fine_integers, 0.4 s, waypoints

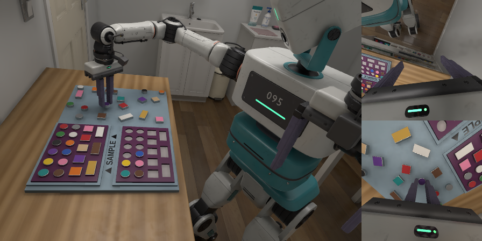R 429 -485 46, 0 0 -100, 95 31 0, 25. L 320 220 264, 0 0 -100, 0 100 0, 128. Base. Camera 690 287 562, -53 -62 -58, -82 55 15
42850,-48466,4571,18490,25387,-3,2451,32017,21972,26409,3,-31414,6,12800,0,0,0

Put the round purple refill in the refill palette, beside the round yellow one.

44797,-32875,6629,18472,25412,-22,1463,32049,21990,26389,3,-31414,9,12800,-3,-3,0
